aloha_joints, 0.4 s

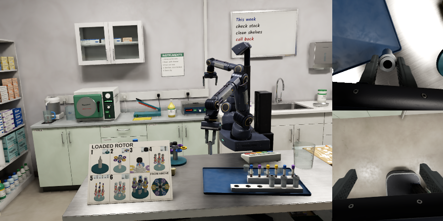R joints 43 -25 3 87 -25 92 41, 170 -494 423, 1 -28 -96, -100 -4 0, 110. L joints 25 14 -19 87 -14 56 17, 374 567 188, 10 15 -98, 83 -56 0, 31. Torso joints 588. Base. Camera 662 2105 690, -2 -98 -19, -100 3 -4
[0.444, 0.246, -0.339, 1.516, -0.244, 0.980, 0.298, 0.29, 0.751, -0.433, 0.046, 1.514, -0.441, 1.611, 0.708, 1.00, 0.588, 0.000, 0.000, 0.000]

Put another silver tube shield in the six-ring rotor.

[0.254, 0.269, -0.267, 1.537, -0.331, 1.024, 0.456, 0.24, 0.751, -0.432, 0.046, 1.513, -0.441, 1.611, 0.707, 1.00, 0.588, 0.000, 0.000, 0.000]
